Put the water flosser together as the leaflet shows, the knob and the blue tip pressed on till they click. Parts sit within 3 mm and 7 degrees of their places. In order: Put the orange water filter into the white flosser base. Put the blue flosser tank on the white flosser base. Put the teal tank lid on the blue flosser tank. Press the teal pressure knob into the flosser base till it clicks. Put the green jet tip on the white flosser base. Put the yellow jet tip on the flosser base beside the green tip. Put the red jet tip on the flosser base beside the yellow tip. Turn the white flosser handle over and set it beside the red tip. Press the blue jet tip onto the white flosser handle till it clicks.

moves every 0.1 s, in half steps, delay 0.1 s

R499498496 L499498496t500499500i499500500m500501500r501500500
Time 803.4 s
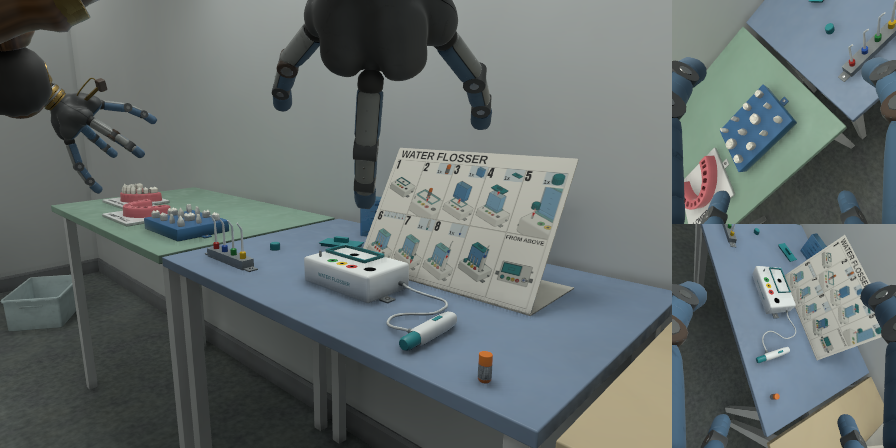C513 R514500391506561579598510485195t500390679i609500679m500609679r391500679e418493299 L368526564559568542563493423195t500610679i610500679m500390679r390500679e378488445

R499494488498500499500t500506500i494500500m500494500r506500500 L507490494t500494500i494500500m500506500r506500500
R502490475495500497500t500512500i489500500m500489500r511500500 L518478489500502502500t500488500i488500500m500512500r512500500
R505488449490498494500t500511500i489500500m500489500r511500500 L541470475503506503500t500489500i488500500m500512500r512500500
R511490421483498490500t500509500i489500500m500489500r511500500 L570466457503508505500t500491500i489500500m500511500r511500500
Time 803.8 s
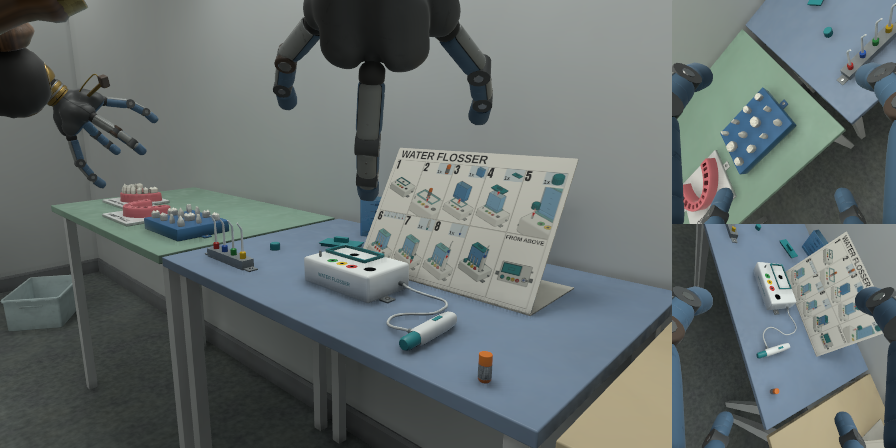C513 R514499389507562578598509484187t500397679i603500679m500603679r397500679e419493299 L370524563559569542563494422187t500603679i603500679m500397679r397500679e379488444

R516492401478498487500t500506500i489500500m500489500r511500500 L592466447504510507500t500494500i489500500m500511500r511500500
R517496390474498488500t500505500i489500500m500489500r511500500 L603470443506512507500t500495500i489500500m500511500r511500500
R516498386474496488500t500505500i489500500m500489500r511500500 L606476440506514507500t500495500i489500500m500511500r511500500
R517498388474496488500t500507500i489500500m500489500r511500500 L607480442506514507500t500493500i489500500m500511500r511500500
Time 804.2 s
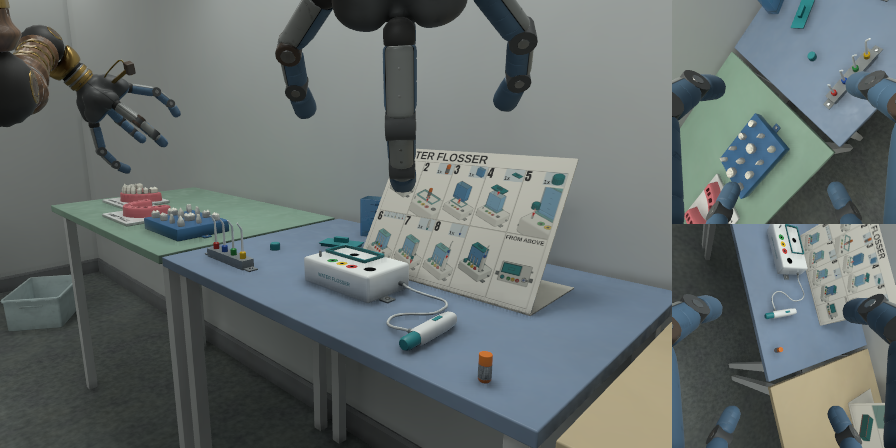C513 R518498365513574566599496486160t500408679i588500679m500588679r412500679e419493298 L392516551558571540556501417160t500592679i587500679m500413679r413500679e382491429

R519500390472496487500t500508500i489500500m500489500r511500500 L607482442506514507500t500492500i489500500m500512500r511500500
R519502388470496487500t500508500i489500500m500489500r511500500 L607484442504514507500t500491500i488500500m500512500r512500500
R516504386472496489500t500508500i489500500m500489500r511500500 L606486440503514505500t500491500i488500500m500512500r512500500
R517506388472496489500t500509500i489500500m500489500r511500500 L606488440503514505500t500491500i488500500m500512500r512500500
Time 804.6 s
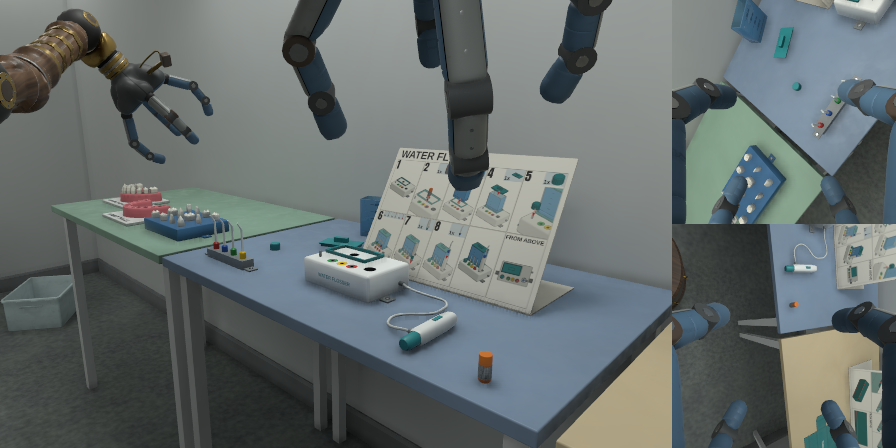C513 R522498344518583553598485490141t500416679i577500679m500577679r423500679e420493298 L413513540556574537549507413140t500584679i576500679m500425679r424500679e382493415

R517506388470496489500t500509500i488500500m500488500r512500500 L608488439504514507500t500491500i495500500m500505500r505500500
R516506386470496489500t500509500i488500500m500488500r512500500 L609488441506514507500t500491500i495500500m500505500r505500500
R514508387471496491500t500509500i488500500m500488500r512500500 L607492442506514507500t500490500
R513508389471496491500t500511500i487500500m500487500r513500500 L607492442503514505500t500497499i492500499m500508499r508500499
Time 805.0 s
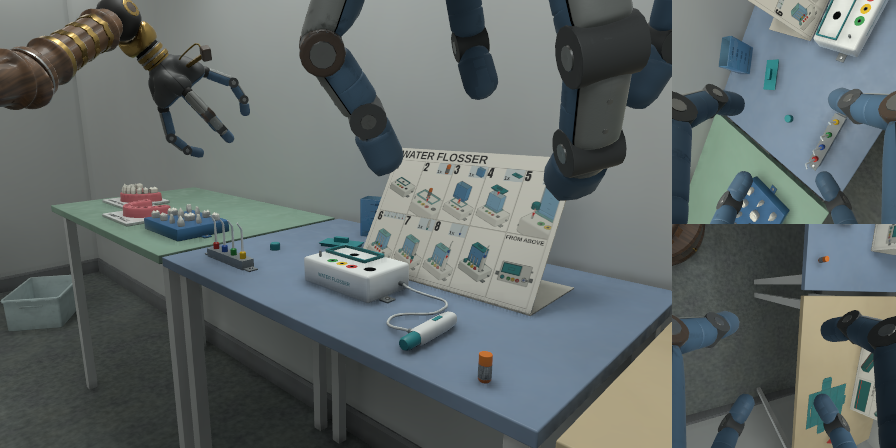C513 R527500316525591533596474499113t500428679i561500679m500561679r439500679e422493297 L440511526555576534538513408117t500571679i566500679m500434679r434500679e380492407

R513510389470496489500t500512500i487500500m500487500r513500500 L606492440503514505500t500484497i474500494m500526494r526500494
R512510387470496489500t500512500i487500500m500487500r513500500 L607494442504514507500t500496500i501500500m500499500r499500500
R508512386471496491500t500513500i487500500m500487500r513500500 L607494442504514507500i507500501m500493501r493500501
R507512389471496491500t500513499i487500499m500487499r513500499 L607494442503514505500
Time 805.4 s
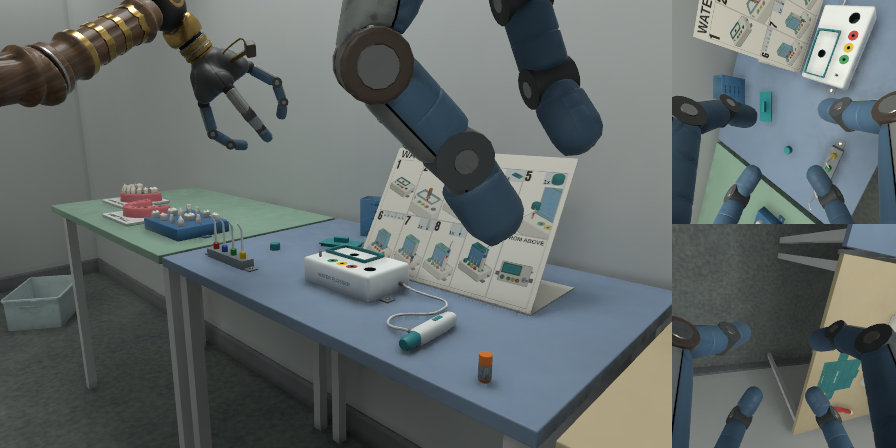C513 R530503291531594515594467509084t500442679i546500679m500546679r454500679e422493296 L465510513554579530527518405094t500560678i554500677m500446677r446500677e380492406

R505514389471496491500t500513499i487500499m500487499r513500499 L607496442503514505500
R504516387469496491500t500513500i487500500m500487500r513500500 L607496442505516505500t500501500
R500518386469496491500t500512500i489500500m500489500r511500500 L607498442503516505500
R496518389471496491500t500511500i495500500m500495500r505500500 L605498442503514505500
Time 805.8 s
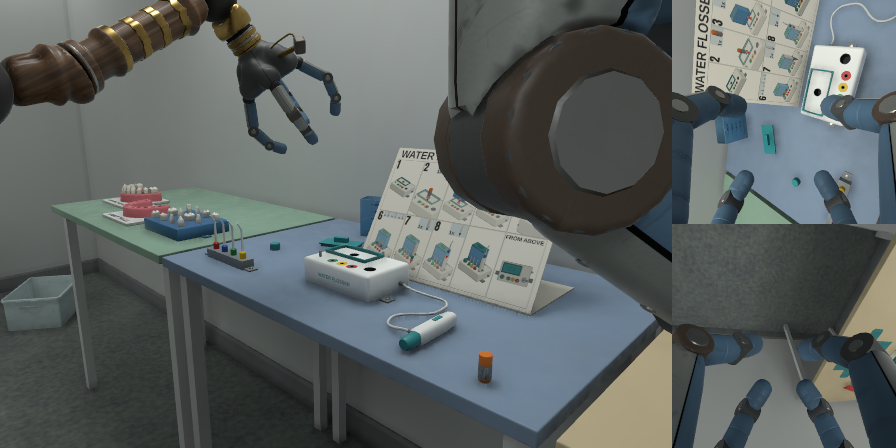C513 R532506265537593497591465520053t500459679i531500679m500531679r469500679e421493295 L489509500553580527516522404107t500563679i564500679m500437679r436500679e384493411

R494518396471496493500t500512500i496500500m500496500r504500500 L605498442503514505500
R493520409474498494500t500504498i493500497m500493497r507500497 L607498442503514505500
R491520432480498495500t500513493i476500488m500476488r524500488 L607500442503516505500
R491518457489498497500t500503500i499500500m500499500r501500500 L607502442503516505500
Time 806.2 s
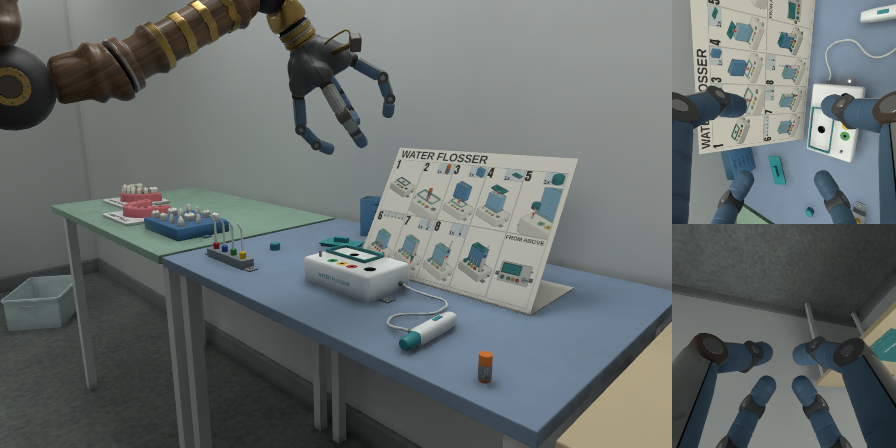C513 R531510244541589481589465529034t500470678i524500678m500524678r476500678e417493294 L513509487552582524504525403107t500564679i564500679m500437679r436500679e394492419

R495510479493500498500t500507498i492500496m500492496r508500496 L600504446503514503500
Rt500515492i482500488m500482488r518500488 L587506453503512503500
Rt500498503i509500504m500508504r492500504 L565506465502510501500e541488531
Rt500500501i501500501m500501501r499500501 L540506477500506500500
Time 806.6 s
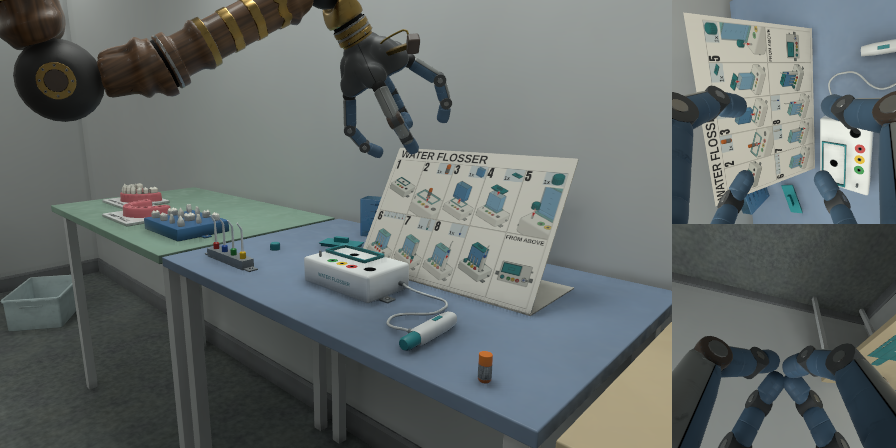C513 R531512239542588477589465531007t500484672i509499671m500510671r491499671e414492294 L535511476550584521494528404107t500564679i564500679m500437679r436500679e407490427

Rt500491506i516502508m500515507r484502508 L516506492500504500500
hold
Ri509500504r491500504
hold
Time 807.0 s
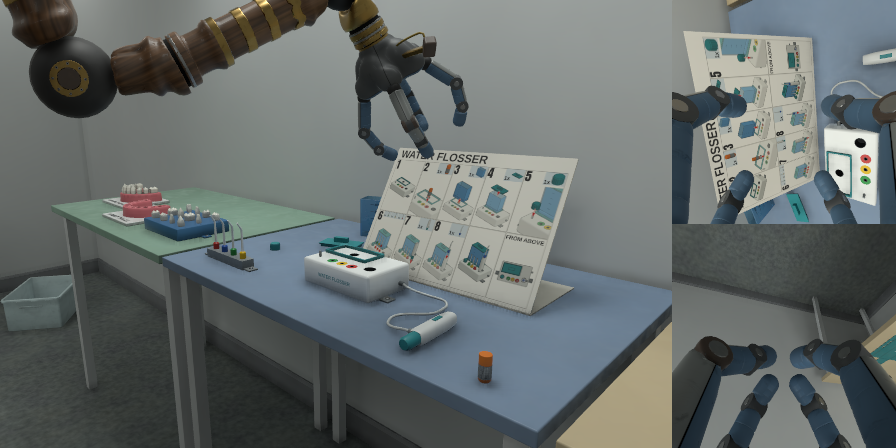C513 R531512239542588477589465531029t500475678i524500678m500524678r476500678e414492294 L539512474550584520491528405107t500564679i564500679m500437679r436500679e410488430

hold
hold
hold
R496498501 L496498501
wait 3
B502503502
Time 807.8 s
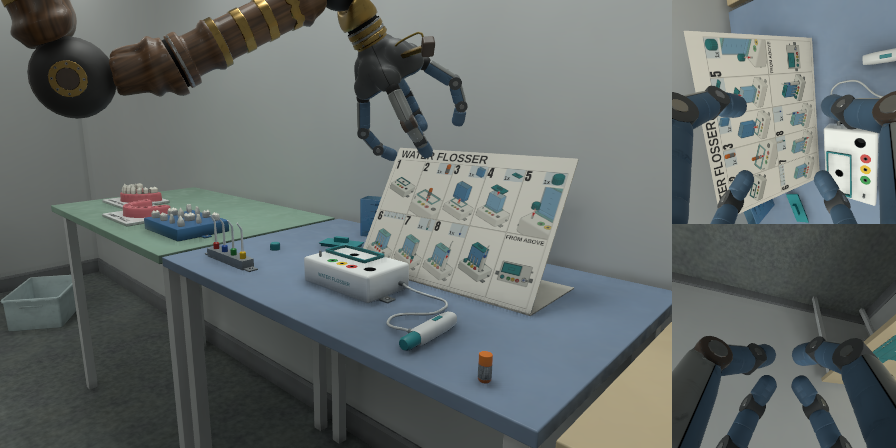C513 R531512240542588477589465531031t500474679i526500679m500526679r475500679e414492294 L539512474550584520491528404107t500564679i564500679m500437679r436500679e410489430

B506509508
L497500503 B511519516
B516528524
B521537531
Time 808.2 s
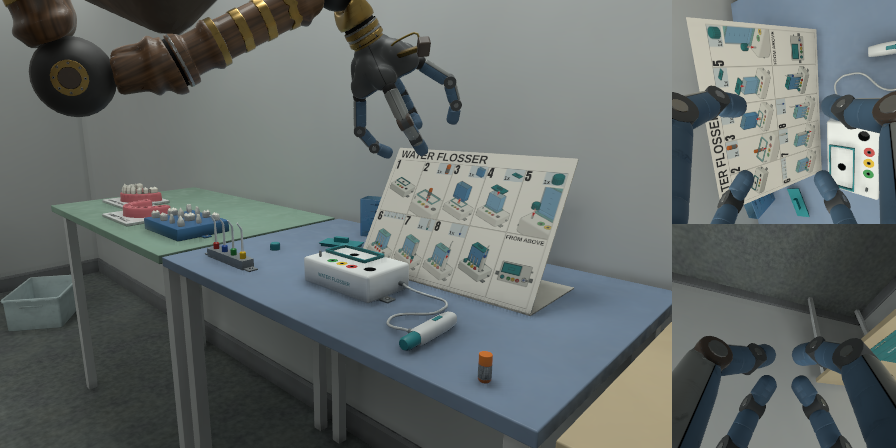C513 R534513246543588479588465533031t500474679i526500679m500526679r475500679e416492300 L537511481550584522494529404107t500564679i564500679m500437679r436500679e409489435

B525544538
B528550543
B529553546
B530556548
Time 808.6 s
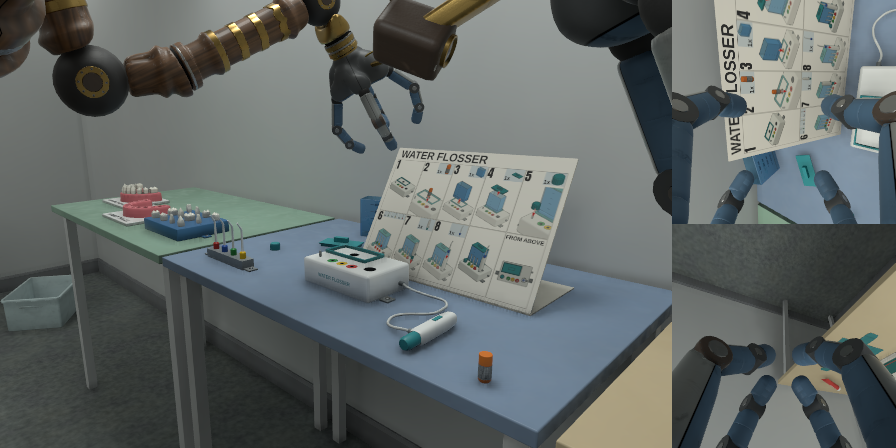C513 R549512287545588483584465543031t500474679i526500679m500526679r475500679e425492325 L525512520547584527504528404107t500564679i564500679m500437679r436500679e403489459

B531557549
B531556548
B530554546
B528550543
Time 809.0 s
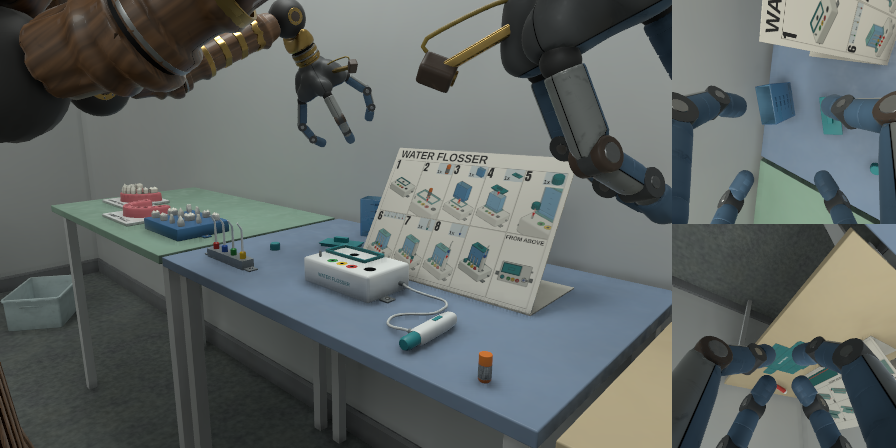C513 R560512333547588489577465553031t500474679i526500679m500526679r475500679e433492359 L505512561543584533517528406107t500564679i564500679m500437679r436500679e391489488

B525545539
B521538533
B517530527
B512521519
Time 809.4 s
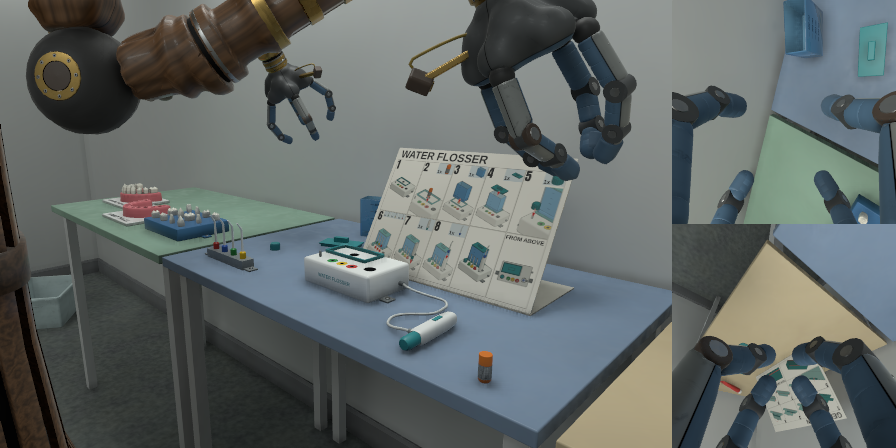C513 R564512385548588495569466563031t500474679i526500679m500526679r475500679e435492388 L479513603539584538530528409107t500564679i564500679m500437679r436500679e378489510

B507512511
hold
hold
hold
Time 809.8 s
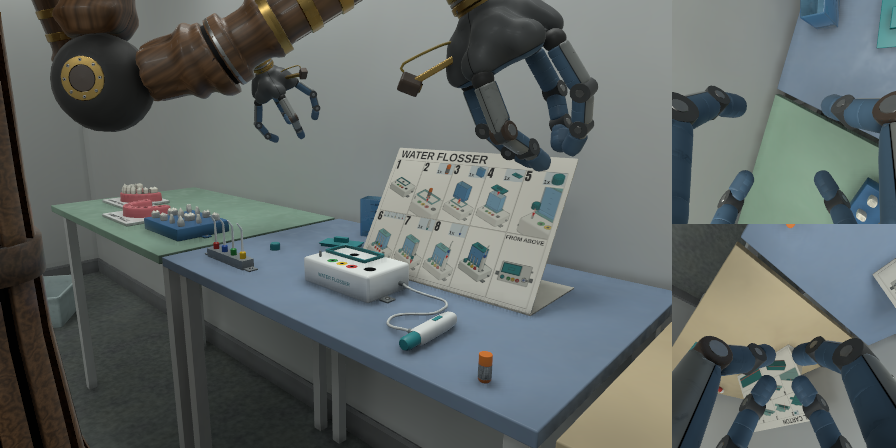C513 R564512399548588497567465566031t500474679i526500679m500526679r475500679e435492397 L470512613537584539533528410107t500564679i564500679m500437679r436500679e373489517

hold
hold
hold
hold
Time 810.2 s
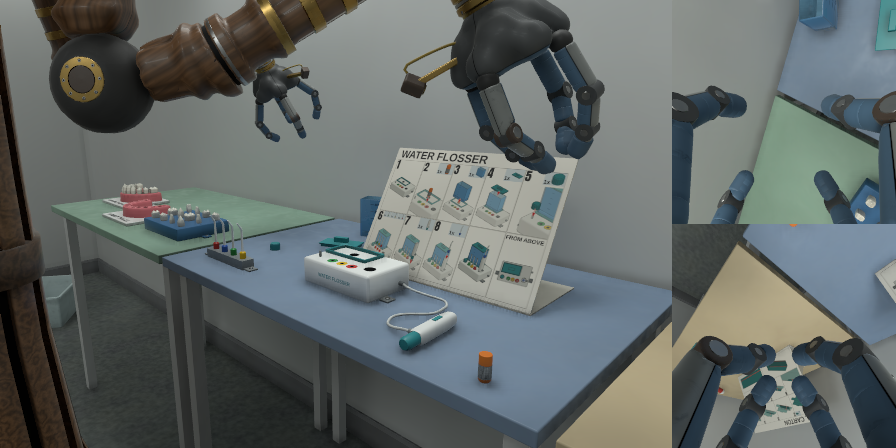C513 R565512397548588498567465566031t500474679i526500679m500526679r475500679e435492397 L471512612537584540533528410107t500564679i564500679m500437679r436500679e373489517

hold
hold
hold
R498504499 L498502499
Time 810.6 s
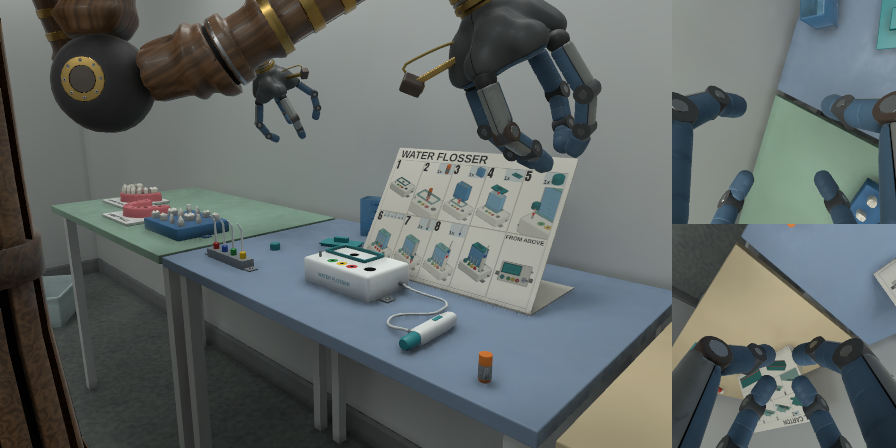C513 R564512398548588498567465566031t500474679i526500679m500526679r475500679e435492397 L471512613537584540533528410107t500564679i564500679m500437679r436500679e373489517

R498512500e502514501 L498512500e501512504
R498522500e505528503 L498524500e503526503
R498532500e505538503 L498534500e503536503
R498540500e502540500 L498540499e500540502
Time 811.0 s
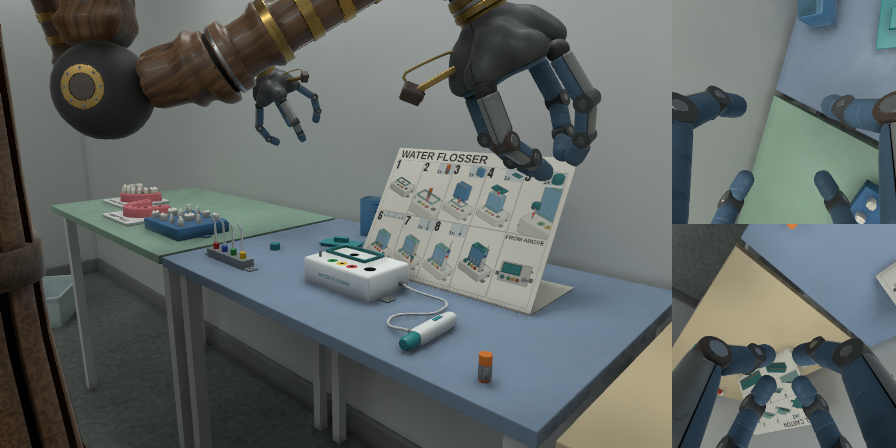C513 R564515398548588498567465566031t500474679i526500679m500526679r475500679e435495397 L471515612537584540533528410107t500564679i564500679m500437679r436500679e373491517

R498550499e498542499 L498548499e500542500
R498548499e498542500 L498548499e500542500
R498544499e500542500 L498544499e500540502
R498540499e502540500 L498540499e500540502
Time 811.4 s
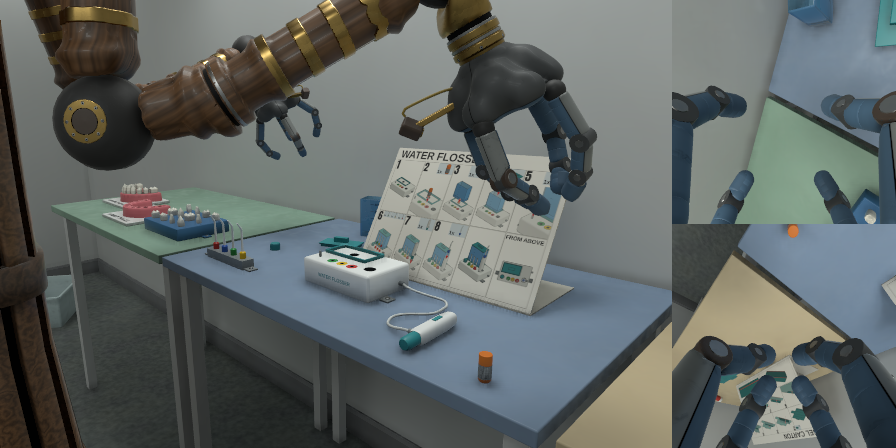C513 R564526398548588498567465566031t500474679i526500679m500526679r475500679e435504397 L471526612537584540533528410107t500564679i564500679m500437679r436500679e373501517

R498536499e504540501 L498536499e503538503
R498536500e504540501 L498538500e503538503
R498540500e502540501 L498540500e501540504
R498538499e502542501 L498538499e501540504
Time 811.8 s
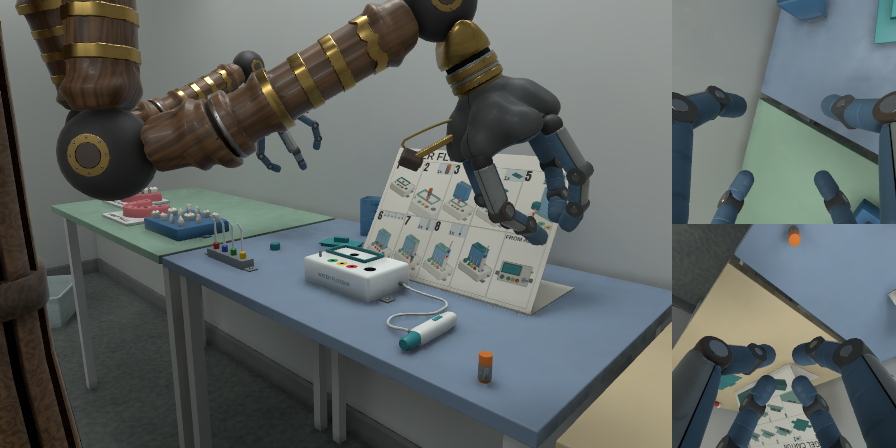C513 R564535398548588498567465566031t500474679i526500679m500526679r475500679e435513396 L471535612537584540533528410107t500564679i564500679m500437679r436500679e373510517

R498536499e504542501 L498536499e503540503
R498538499e504542501 L498538499e503540503
R498540499e502542501 L498540499e501540504
R498542500e502542501 L498542500e500540502
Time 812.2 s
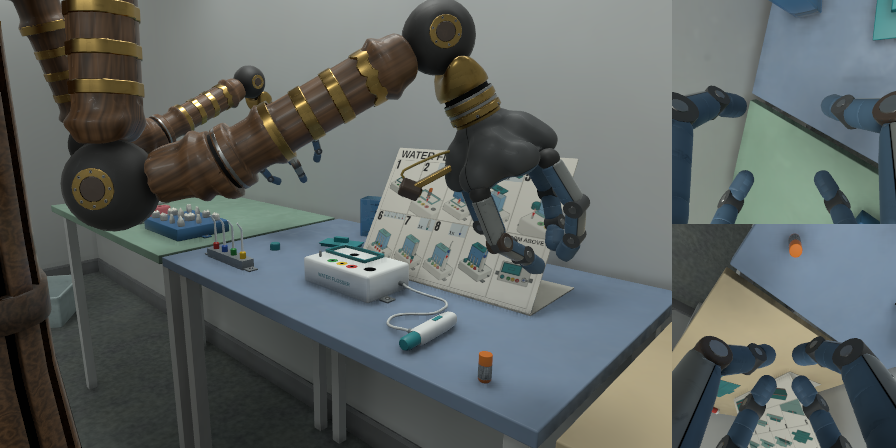C513 R564544398548588498567465566031t500474679i526500679m500526679r475500679e435522396 L471544612537584540533528410107t500564679i564500679m500437679r436500679e373519517

R498538500e502542501 L498538500e503540503
R498538499e502542501 L498540499e502540501
R498540499e502540501 L498540499e500540502
R498540499e502540501 L498538499e501540504
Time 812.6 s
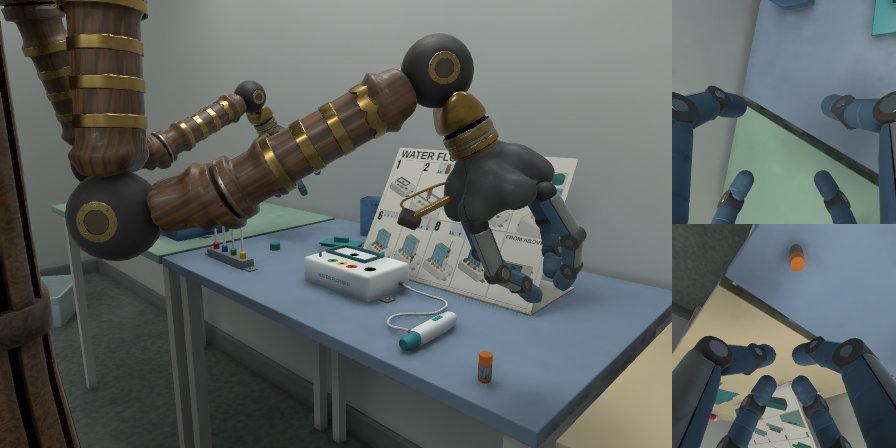C513 R564553398548588498567465566031t500474679i526500679m500526679r475500679e435532397 L471553612537584540533528410107t500564679i564500679m500437679r436500679e373528517

R498534500e504542501 L498534500e501540504
R498526500e509542504 L498528499e504540507
R500518498e509530504 L498518499e503528505
hold
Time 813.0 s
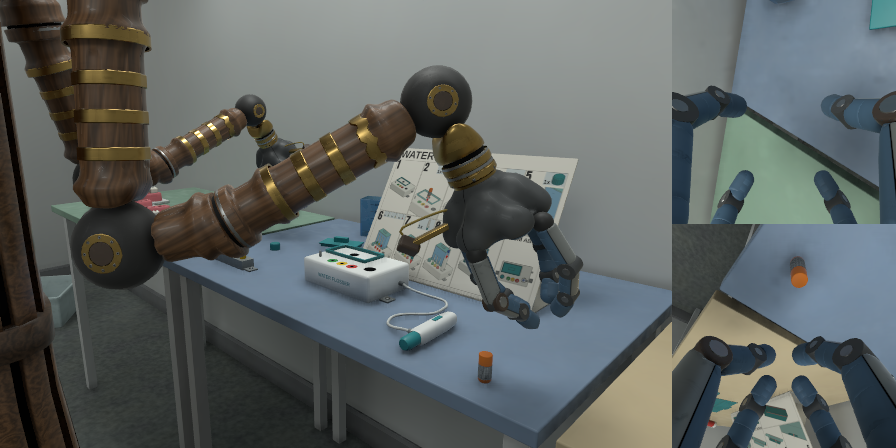C513 R564561398548588498567465566031t500474679i526500679m500526679r475500679e435541397 L471561612537584540533528410107t500564679i564500679m500437679r436500679e373537517

hold
hold
hold
R498500500
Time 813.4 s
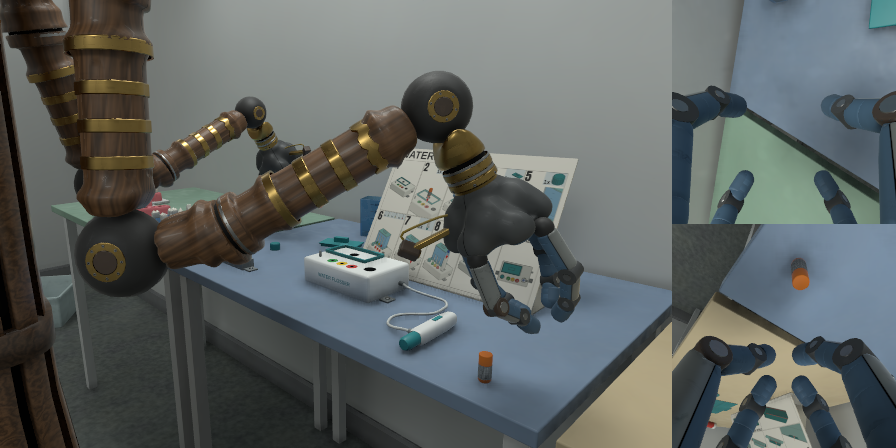C513 R564562398548588498567465566031t500474679i526500679m500526679r475500679e435542397 L470562612537584540533528410107t500564679i564500679m500437679r436500679e373538517

hold
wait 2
Re502500491
hold
Re501500489
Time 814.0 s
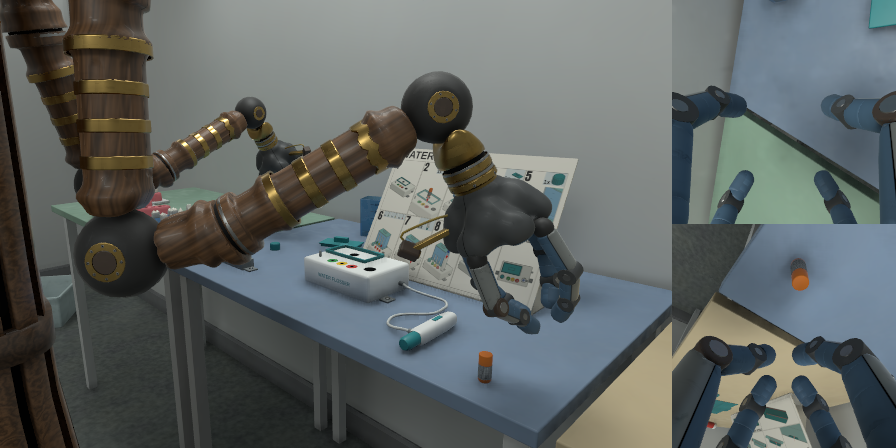C513 R564562398548588498567465566031t500474679i526500679m500526679r475500679e435542396 L471562612537584540533528410107t500564679i564500679m500437679r436500679e373538517

R490492501500496500500
R478484502500492498500
R453494504501482496500
R426514509500472494500
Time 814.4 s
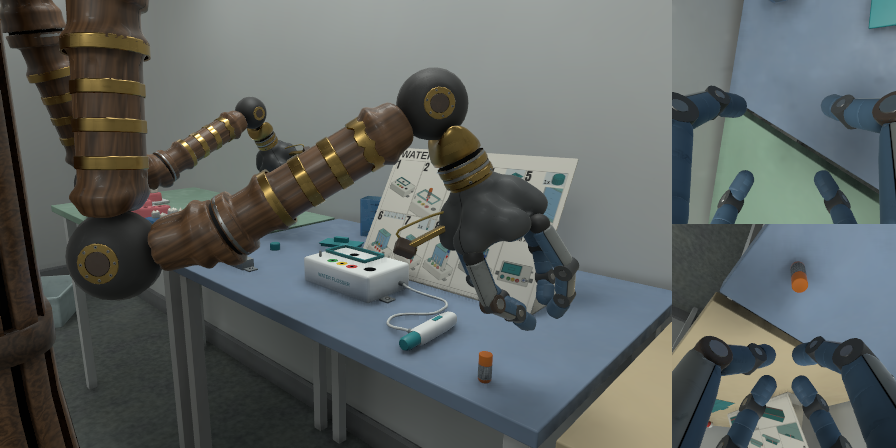C513 R562561398548588499565465568031t500474679i526500679m500526679r475500679e434542393 L471562612537584540533528410107t500564679i564500679m500437679r436500679e373539517

R416534509500468492500
R424550509500470492500
R451552509500478494500
R481544507501488496500
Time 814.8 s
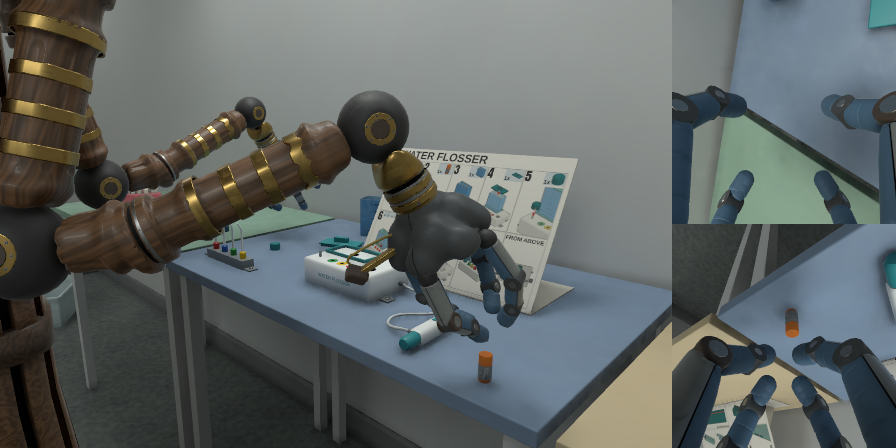C513 R547567400552585509547463580031t500474679i526500679m500526679r475500679e411536381 L470562612537584540533528410107t500564679i564500679m500437679r436500679e373539517

R499526504501494498500
R500512502
hold
L498498499
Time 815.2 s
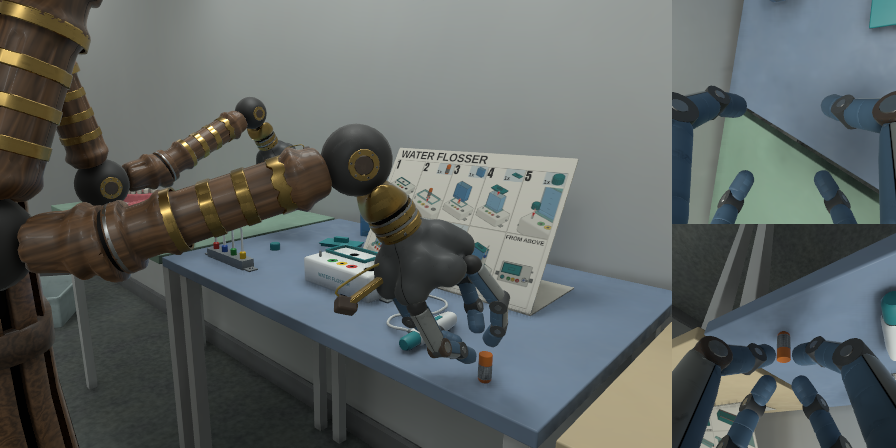C513 R545574402553584513541462583031t500474679i526500679m500526679r475500679e406534378 L471562613537584540533528410107t500564679i564500679m500437679r436500679e373538517

hold
R498498499
R500500500
R504508501
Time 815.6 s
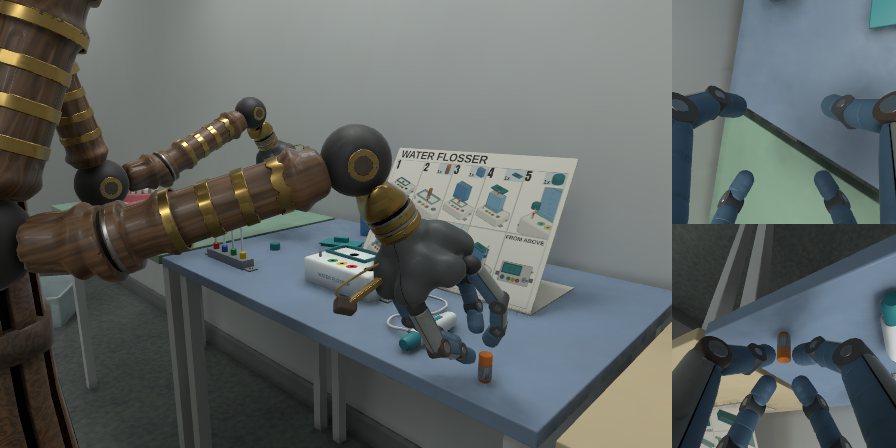C513 R544574402553584513541461583031t500474679i526500679m500526679r475500679e406534378 L471562612537584540533528410107t500564679i564500679m500437679r436500679e373538517

R511518501
R517528504
R522534505
R517528504
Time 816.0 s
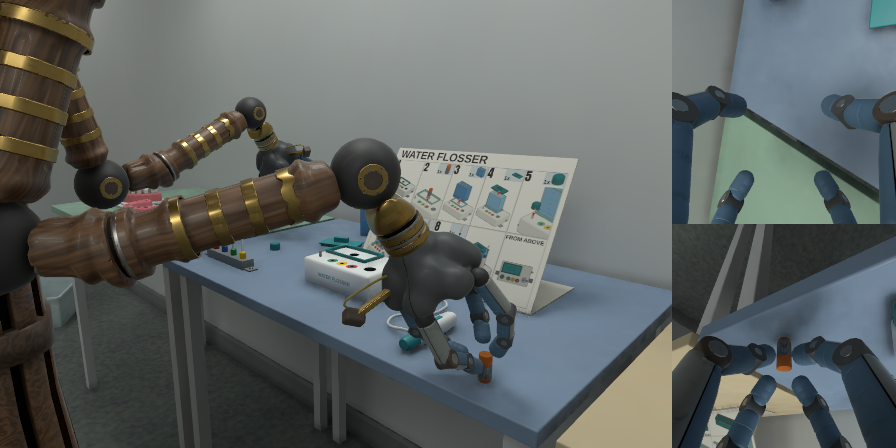C513 R548579402553584513541461583031t500474679i526500679m500526679r475500679e408535379 L471562612537584540533528410107t500564679i564500679m500437679r436500679e373538517

R509516502
R502506500
hold
hold
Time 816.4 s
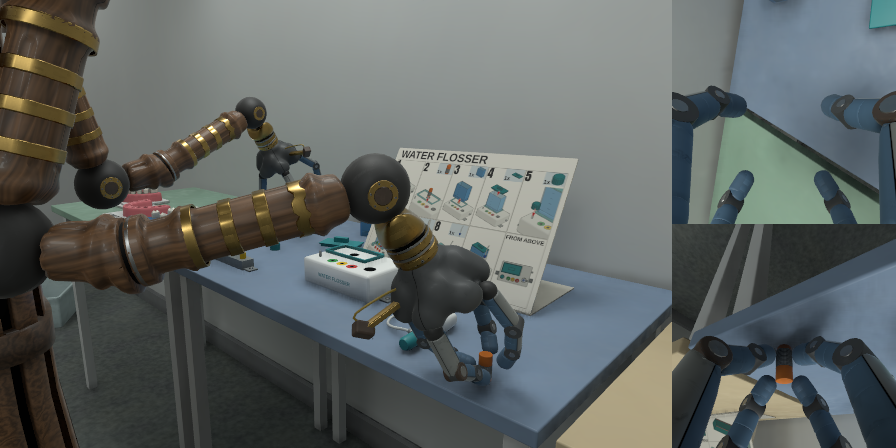C513 R550582403553584513541461583031t500474679i526500679m500526679r475500679e410536380 L471562612537584540533528410107t500564679i564500679m500437679r436500679e373538517

Rt500503500i496500500m500497500r504500500
Rt500508500i491500500m500492500r509500500
Rt500511500i487500500m500488500r512500500
Rt500504500i497500499m500496500r502500499
Rt500503498i493500496m500494497r507500496
